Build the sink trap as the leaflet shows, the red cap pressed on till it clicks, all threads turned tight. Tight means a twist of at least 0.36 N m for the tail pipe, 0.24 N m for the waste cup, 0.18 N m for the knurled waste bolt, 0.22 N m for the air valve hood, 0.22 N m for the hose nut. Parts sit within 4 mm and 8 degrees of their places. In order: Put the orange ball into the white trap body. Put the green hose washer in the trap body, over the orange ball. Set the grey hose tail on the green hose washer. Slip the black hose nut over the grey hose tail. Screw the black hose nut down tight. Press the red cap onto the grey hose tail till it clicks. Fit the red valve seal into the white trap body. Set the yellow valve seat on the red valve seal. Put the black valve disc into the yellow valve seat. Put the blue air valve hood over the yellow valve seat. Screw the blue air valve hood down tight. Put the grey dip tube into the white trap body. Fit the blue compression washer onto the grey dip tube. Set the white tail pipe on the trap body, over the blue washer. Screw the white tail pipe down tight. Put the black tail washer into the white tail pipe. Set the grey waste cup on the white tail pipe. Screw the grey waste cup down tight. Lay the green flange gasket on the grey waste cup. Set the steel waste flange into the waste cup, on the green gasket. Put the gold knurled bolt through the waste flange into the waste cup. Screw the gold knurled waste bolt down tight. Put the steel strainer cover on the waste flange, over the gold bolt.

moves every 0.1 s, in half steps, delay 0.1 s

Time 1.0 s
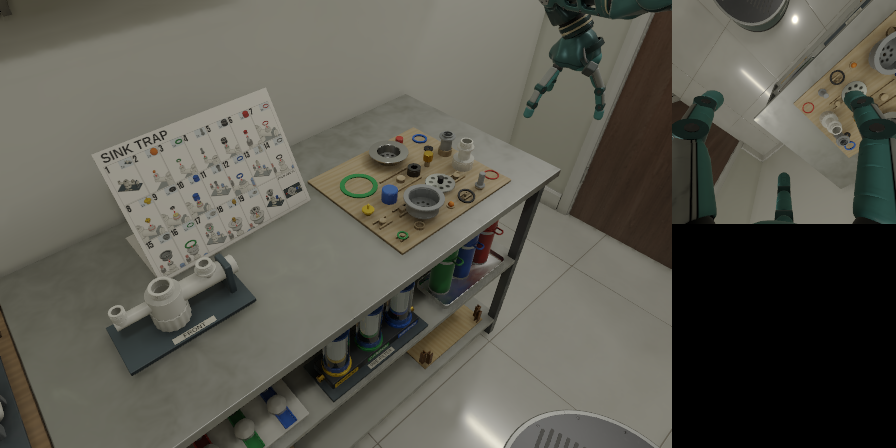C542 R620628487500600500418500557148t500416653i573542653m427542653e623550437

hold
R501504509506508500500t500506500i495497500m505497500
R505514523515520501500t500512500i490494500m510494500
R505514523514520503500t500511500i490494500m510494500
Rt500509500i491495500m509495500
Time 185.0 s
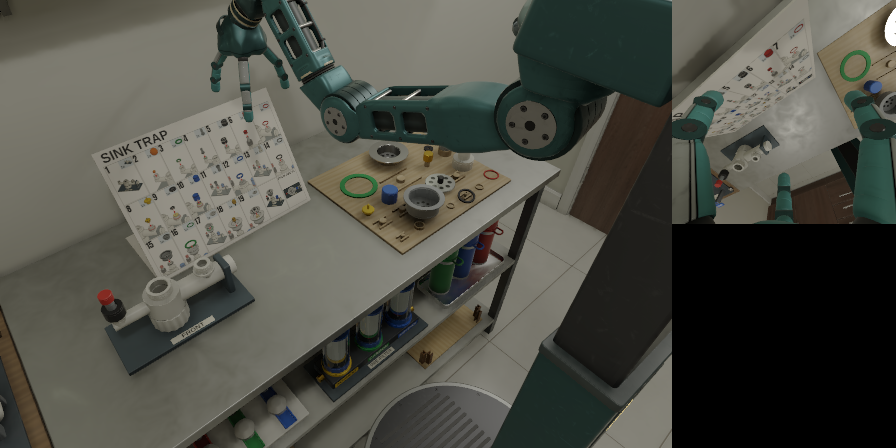C542 R455613478498600502590502457148t500416652i573542653m427542653e506602437

R500498500 B500500422
B500500426
B500500431
B500500435
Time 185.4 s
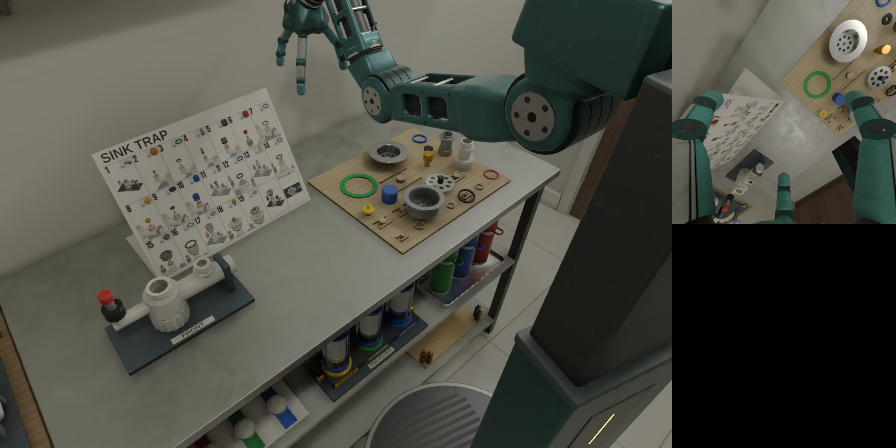C542 R485612503499600502578502437148t500416652i573542653m427542653e525602452

R498500499 B500500442
B500500449
B500500457
R499500497 B500500464
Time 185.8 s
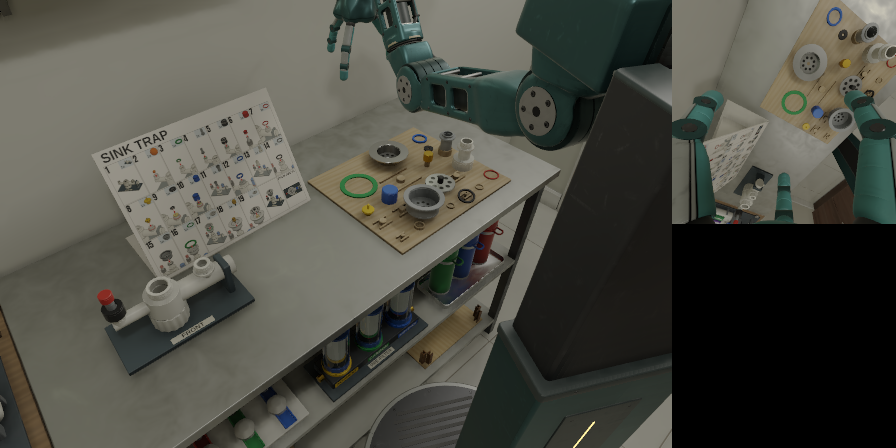C542 R510612517499600502565502424148t500416652i573542653m427542653e540602460

B500500472
R498500499 B500500480
R498500499 B500500489
R496500499
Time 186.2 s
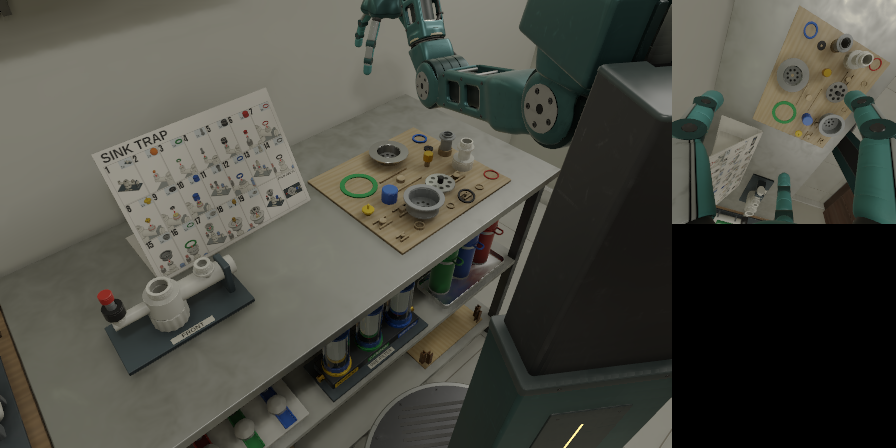C542 R524612522499600502558502419148t500416652i573542653m427542653e549602462

hold
hold
hold
hold
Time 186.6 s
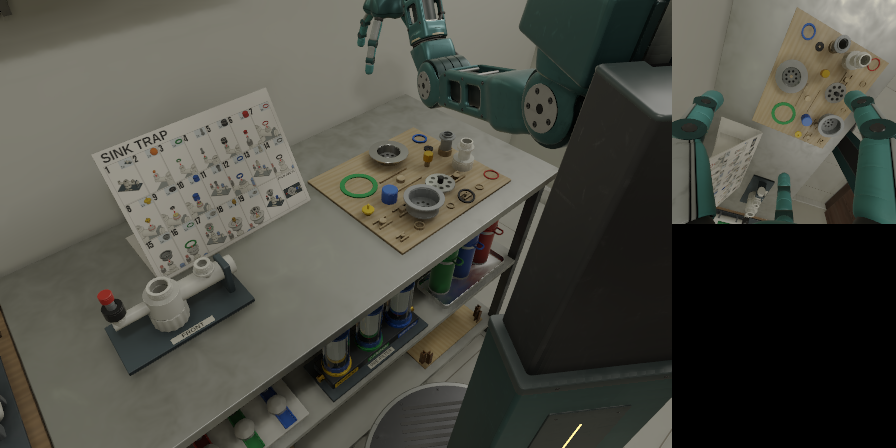C542 R524612522499600502558502418148t500416652i573542653m427542653e549602462

R506508506500502500500t500503500i498499500m502499500
R513518511t500509500i493496500m507496500
R518526515500504500500t500513500i490494500m510494500
R521530518500504500500t500511500i490494500m509495500
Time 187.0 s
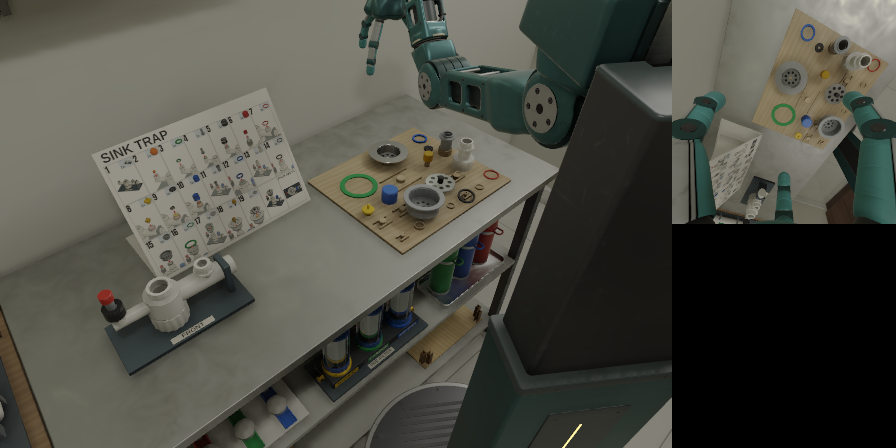C542 R525614523499600502557502418145t500420653i570540653m430540653e550603462

R528536518500506500500t500507500i491495500m509495500
R535538514500506500500t500505500i491495500m509495500
R543540510500506500500t500504500i490494500m509495500
R549542506500506500500t500505500i490494500m509495500
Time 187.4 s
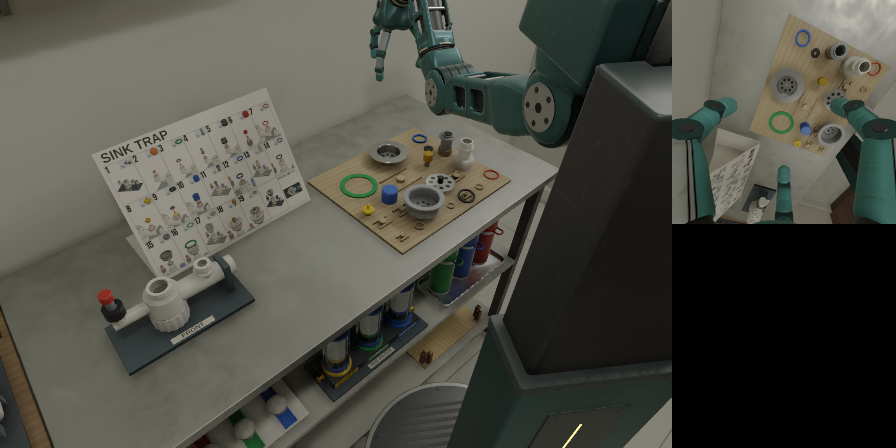C542 R531622527499600502554502416118t500432653i557533653m442533653e554607462

R552542501500508500500t500507500i490494500m509495500
R554540497500508500500t500508500i490494500m510494500
R555538493500508500500t500508500i490494499m510494500
R558538492500508500500t500508500i490494494m510494497
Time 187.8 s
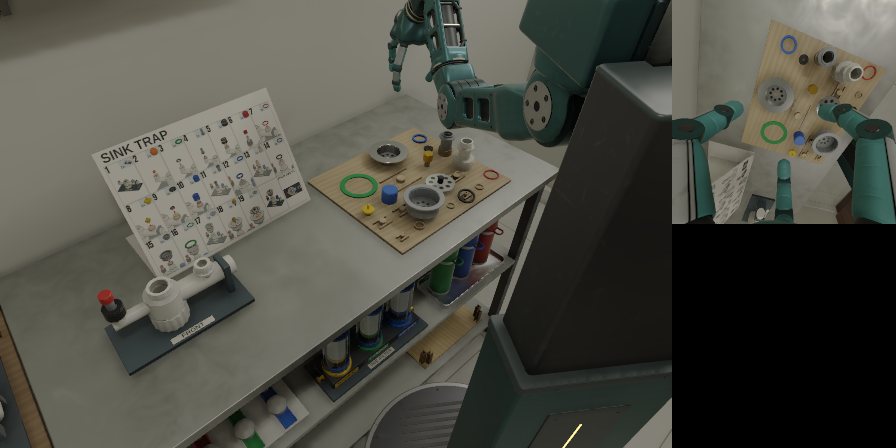C542 R542630527499600502549502413094t500440653i545526653m453527653e560614460

R556536489500506500500t500508500i490494490m510494492
R556536489498506499500t500508500i489494486m510494488
R557538488498508499500t500511496i490494489m510494487
R555538487498508499500t500512491i491495494m510494491
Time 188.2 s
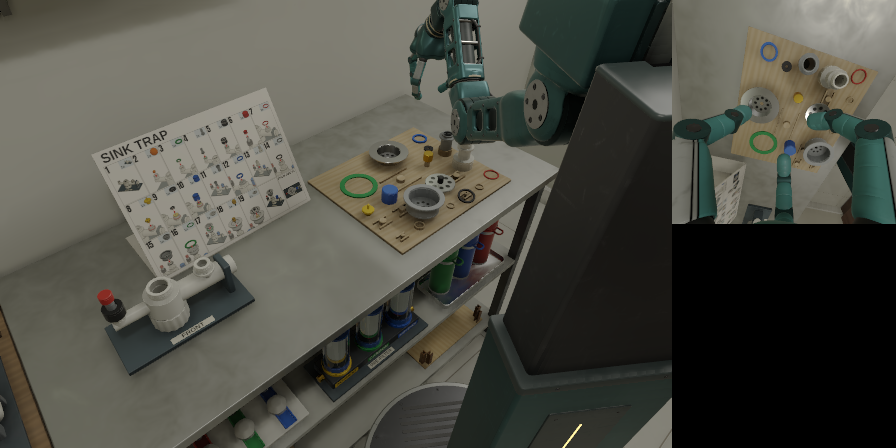C542 R554638525499600502544502410066t500450653i531518643m467519645e567621456

R556538485500506500500t500511488i491495498m509495495
R556538485500506500500t500512488i491495500m508495499
R556540485498508499500t500510493i495497500m505497500
R554538484498508499500t500508496i496498499m504498500
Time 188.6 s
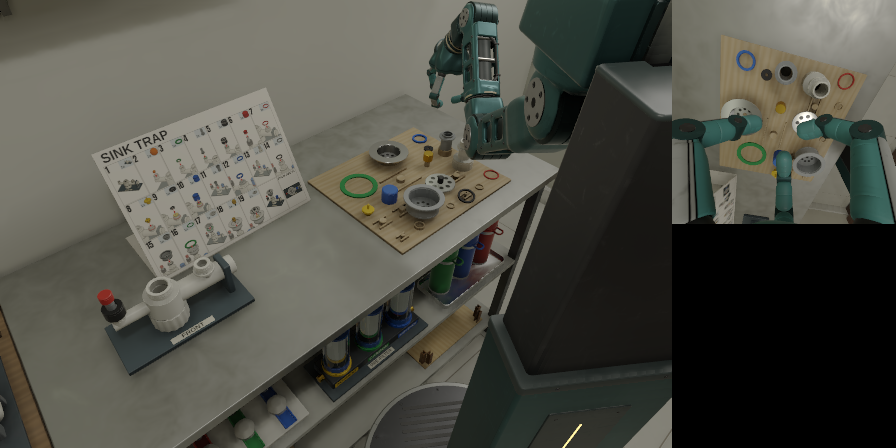C542 R566647522499600501540502408039t500466640i520512637m478513636e574627451

R554540484500508500500t500506499m504498500
R554540484501508498500t500505500i498499500
R552540484498508499500t500504500
R550542483500508500500
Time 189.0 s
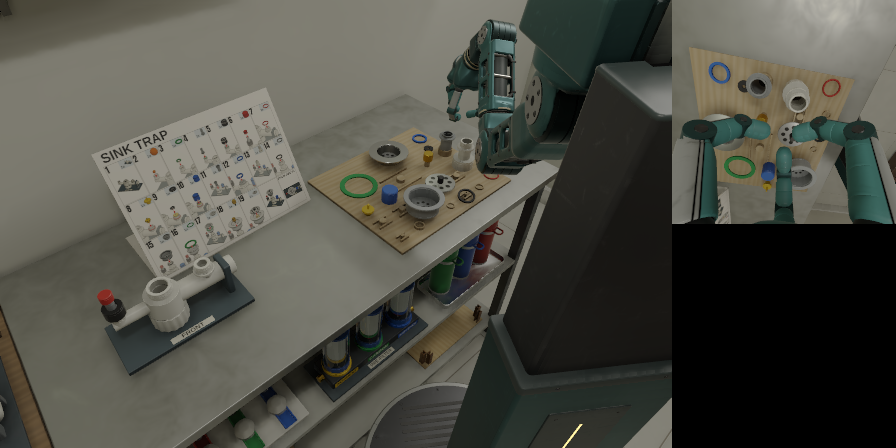C542 R578655519500600501534501406026t500475637i516509636m483510637e579633446

R552544484500508500500t500504498i495497497m505497497
R550544483500508500500t500502500i500500499m501500500
R547544484498508499500t500502499i498499499m502499499
R547546484499508497500t500505498i495497497m505497497
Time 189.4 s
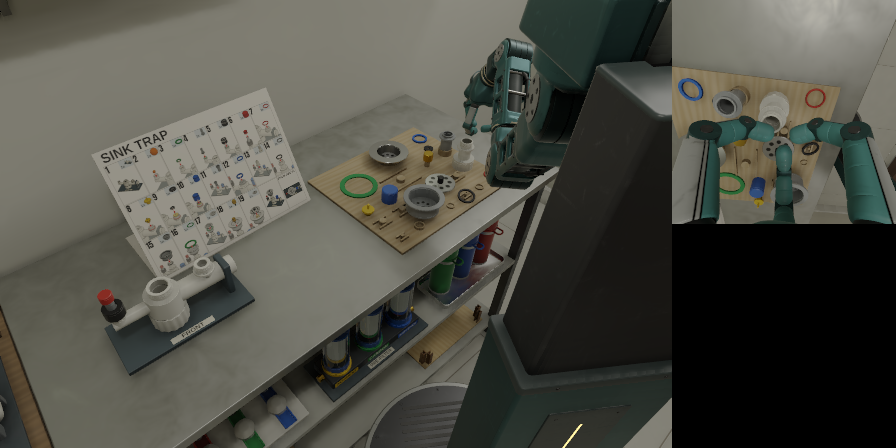C542 R589664515499600500528501404019t500479636i514508635m486508635e584637441

R546548484500508500500t500501500i500500501m499500500
R541546484500506500500t500501502i503502502m497502502
R536544487500506500500
R528540491m498501501
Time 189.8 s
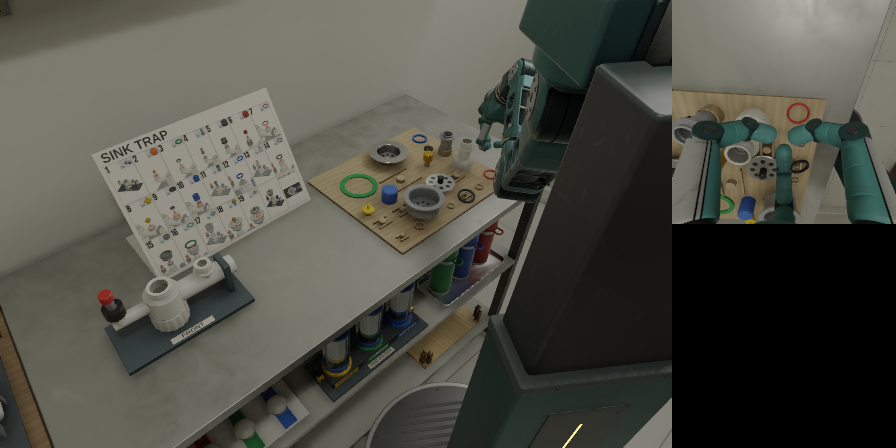C542 R599675512500600500523500403017t500481636i513508635m486508635e587641436

R522540492500504500500
R516536495501504498500t500500499
R510530495
R506524496500502500500
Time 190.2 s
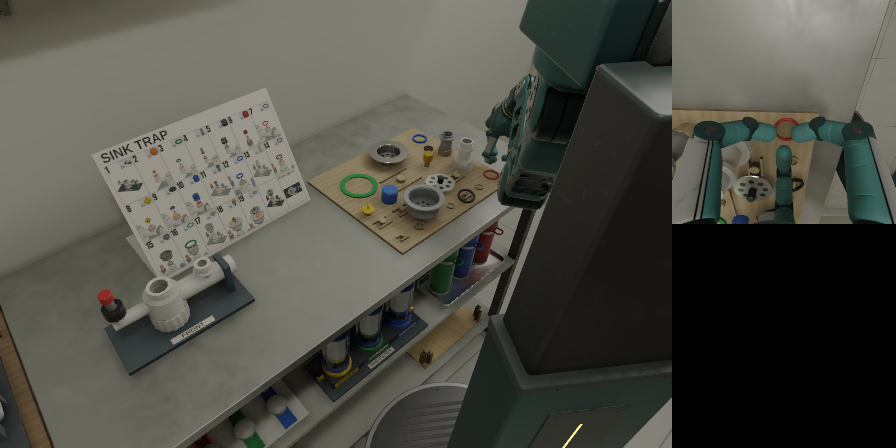C542 R604683510500600500520500402020t500482637i516509637m485509636e588643432

R503520499
R500514500
hold
R500502500
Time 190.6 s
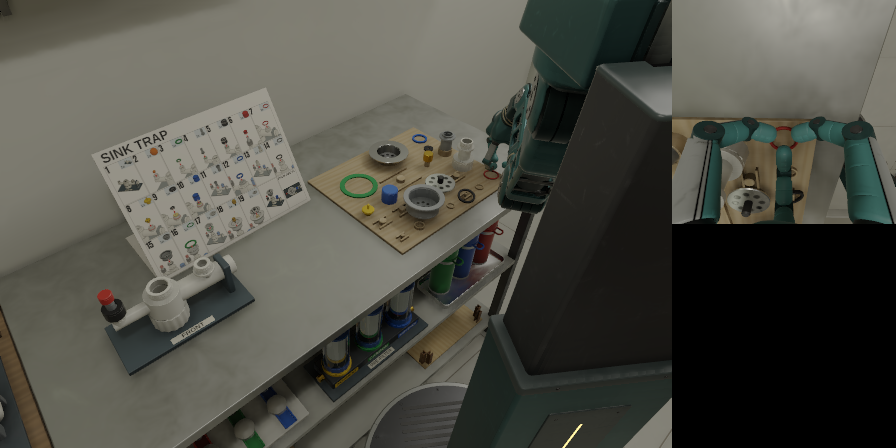C542 R605687510500600500519500402020t500482636i516509637m485509636e588644431

hold
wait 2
R499506502
R497514501
R497518501
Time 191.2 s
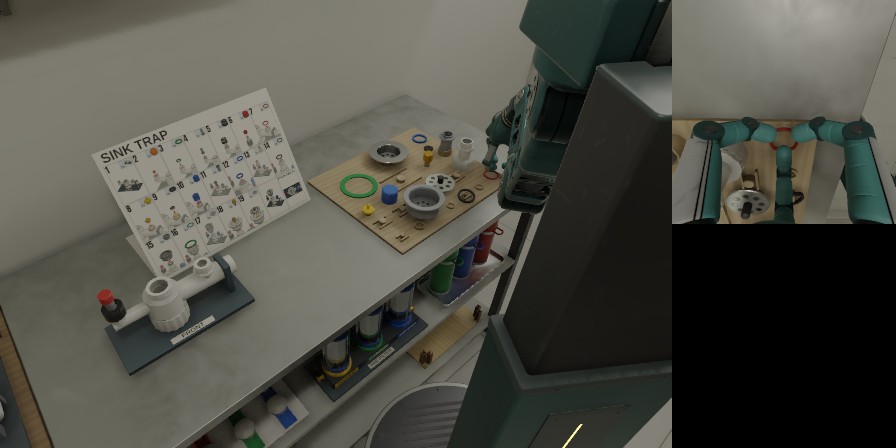C542 R605688510500600500519500402020t500482636i516509637m485509636e588644431

R500518500
R500516500
R500514500
R500512500
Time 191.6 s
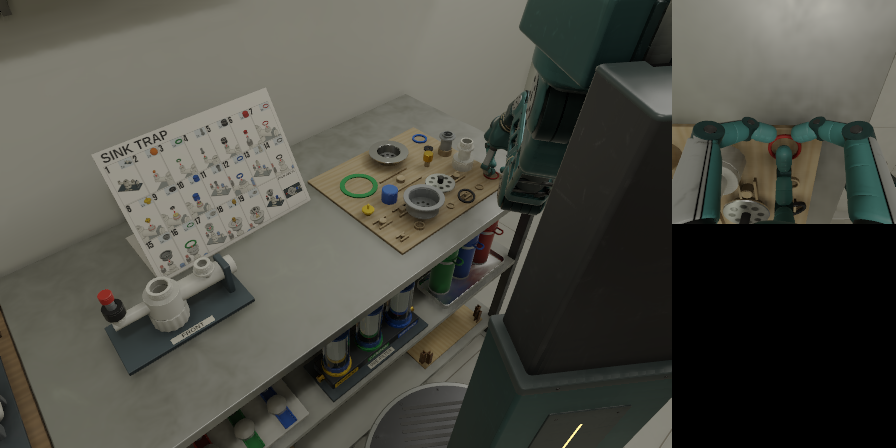C542 R604692510500600500519500402020t500482636i516509637m485509636e588644431

R500510500
hold
hold
Rt500505500i496498500m504498500
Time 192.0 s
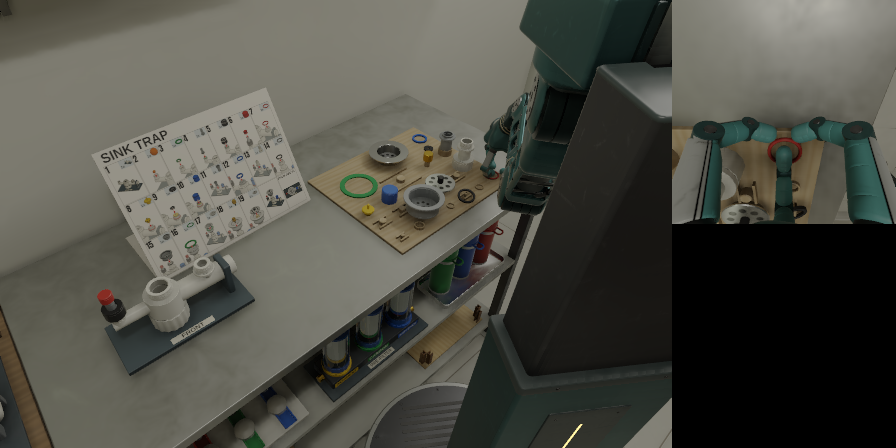C542 R604693510500600500519500402020t500482636i516509636m484509636e588644431

R501504498
R499504497501500498500i496498500
R500504500t500504500i496498500m504498500
Rt500504500i496498500m504498500
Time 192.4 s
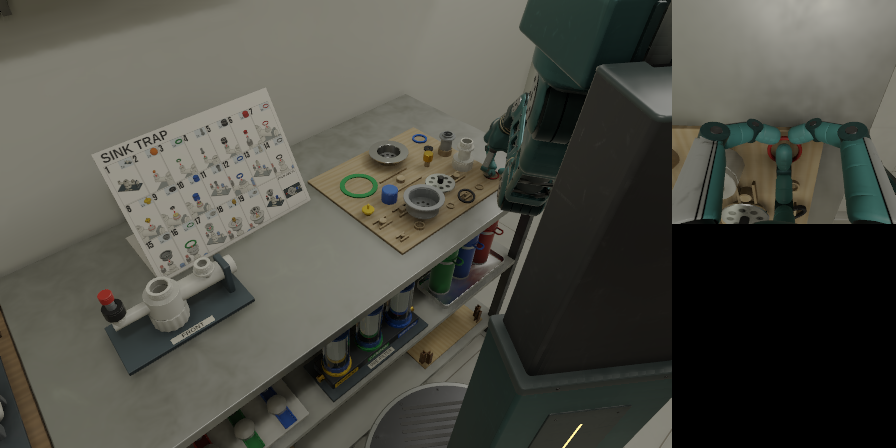C542 R604693510500600500519500402012t500487636i512507636m487507636e588644431

Rt500499500i500500499
Ri501501500m504498500
Rm504498500
Rm501499501
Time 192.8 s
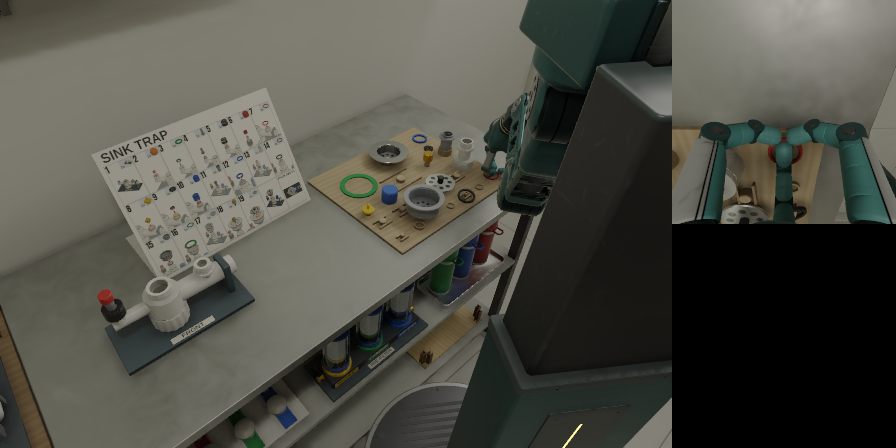C542 R604693510500600500519500402008t500487636i511506636m491505636e588644430

R500504500t500502500i498499499m501499499
Rt500504498i495497497m503498497
R500506500
Rt500503498i495497497m504498497
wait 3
R501494498
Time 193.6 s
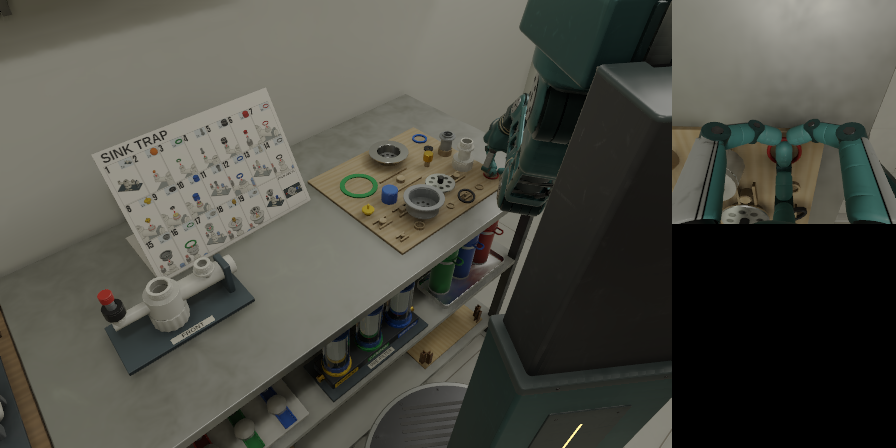C542 R604693510500600500519500402006t500488636i511506636m492505636e588644430

R499482497
R495468496
R489456490500498500500
R474448478500494500500
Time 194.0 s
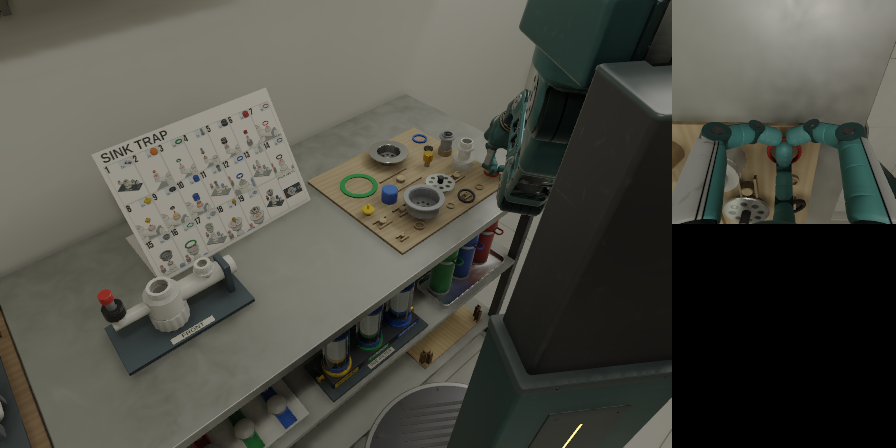C542 R604689510500600500519500402006t500488635i510506636m491505636e588644430

R458446467500492500500
R444448454500490500500
R431452443500486500500
R422460438500482500500
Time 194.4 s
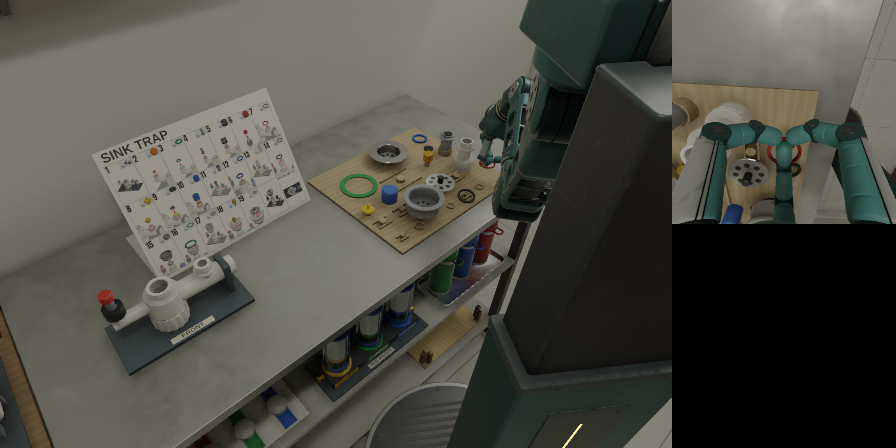C542 R596678503501600501524501403006t500488635i510506636m491505636e585647427

R418466436500480500500
R415472438500478500500i495498497
R413476439500476500500i495498497
R411480438500474500500i495498497
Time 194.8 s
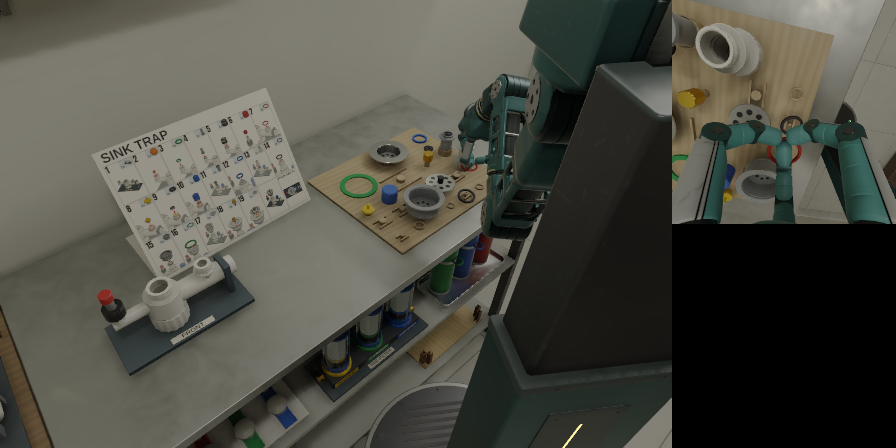C542 R579670490501600502538502407006t500488635i510506636m491505636e578651419

R413482439500474500500i495498497
R411482438500470500500i495498497
R410482440500468500500i495498497
R407484443500468500500i495498497
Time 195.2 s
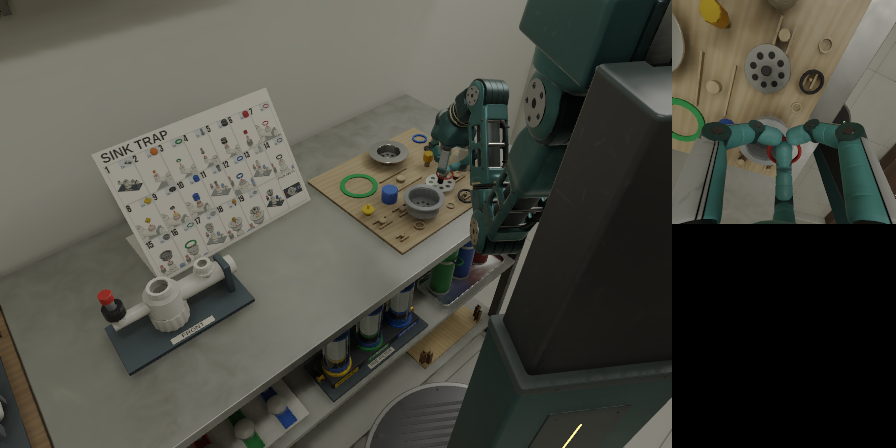C542 R560666477502600504556502417006t500488635i510506636m491505636e572654412

R407486445500466500500i495498497
R406486447502464501500i495498497
R409486450502464501500i495498497
R408488452502466501500i495498497
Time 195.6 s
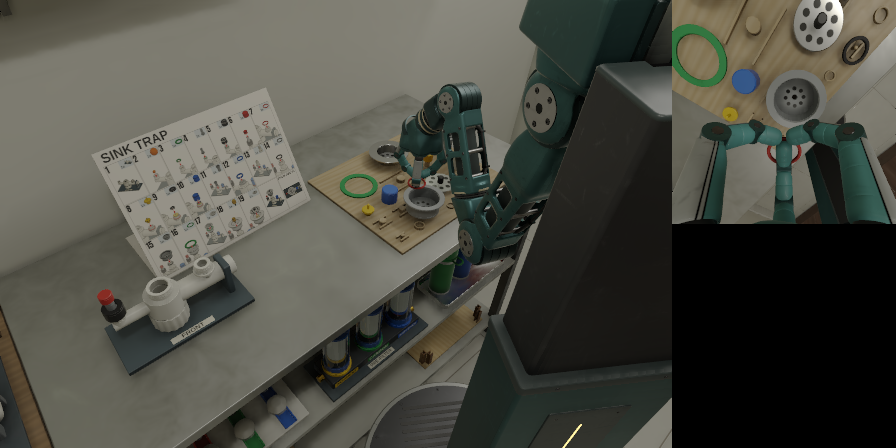C542 R540663465501600506575503434006t500488635i510506636m491505636e567655408

R407488452502466501500i495498497m505497496
R407490452501464503500i495498497
R406490454501464503500i495498497
R403492455501466503500i495498497
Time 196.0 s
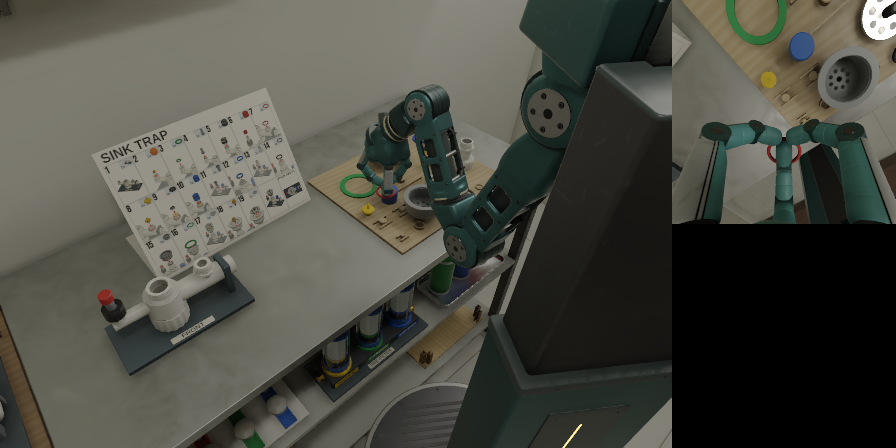C542 R520660454500600508589504455006t500488635i510506636m491505636e560654407

R401494454502468501500t500502499i495498497
R402494452502470501500i495498497
R402494452501470503500i494499497
R401496454501472504500i494499497
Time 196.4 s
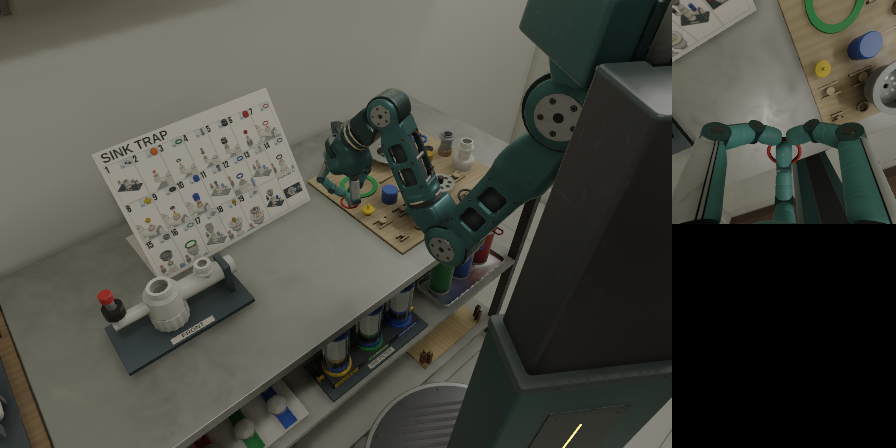C542 R499659444498600509597504478006t500488636i510506636m492505636e550652407

R403500455501474503500i495499497
R403502455501476503500i495499497
R401502454501478503500i494499497
R401504454501478503500i494499497
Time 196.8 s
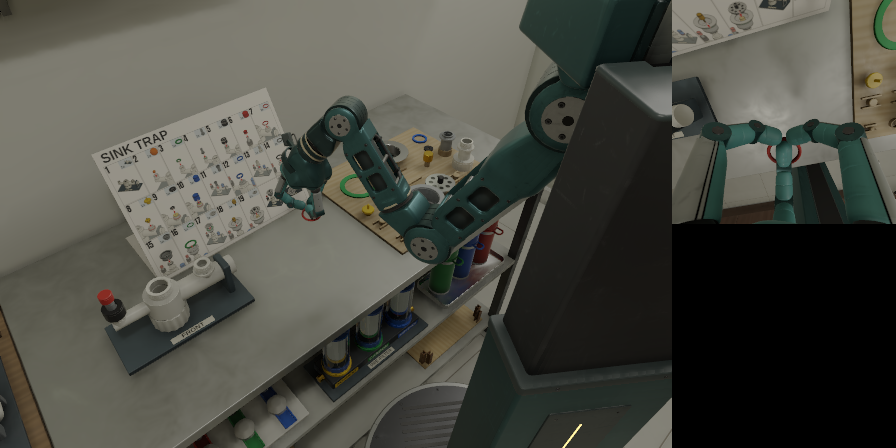C542 R478659434495599510600505498006t500488636i510506636m492505636e540648405

R403506455501480503500i494499497
R404508453501482504500i494499497
R404508453501482504500i494499497
R406510454501482503500i494499497
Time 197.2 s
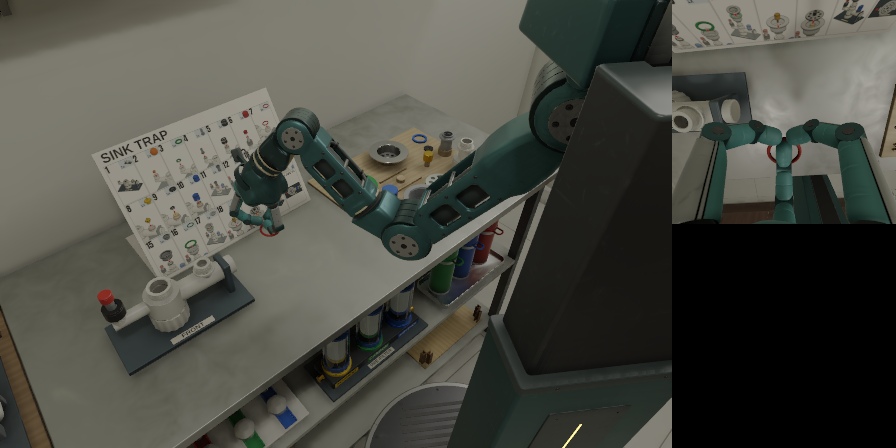C542 R457660424493599510599506513006t500488636i510506636m491505636e528643402

R406510454501484503500i494499496
R413510458501488503500i494499496
R422510463499490504500i495499496
R436510470499492502500i495499496
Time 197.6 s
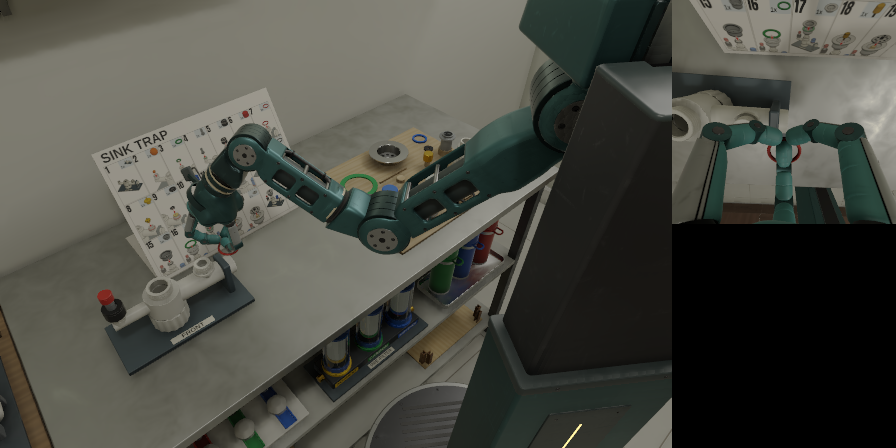C542 R437662414492599510597506524006t500489636i510506636m491505636e517635399

R453510478499494502500i495499497
R471512486499496502500i495499497
R489516496i495499497
Ri495499497
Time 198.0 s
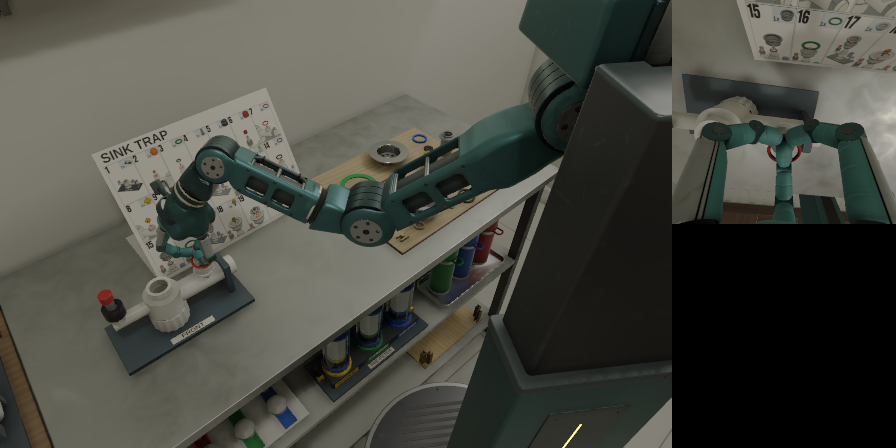C542 R426665408491599509595506529006t500489636i510506636m491505636e510629397

R502504501i495499497
Ri495499497
Ri495499497
Ri495499497
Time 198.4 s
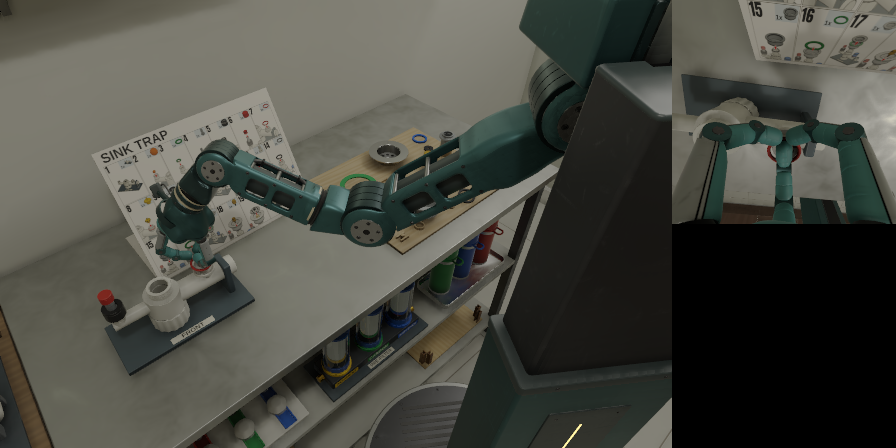C542 R426666408490599509595507529006t500489636i510506636m491505636e511629397

Ri495499497
Ri495500497
Rt500501500i495500497
Ri495500497
Ri495500497
Ri495500497
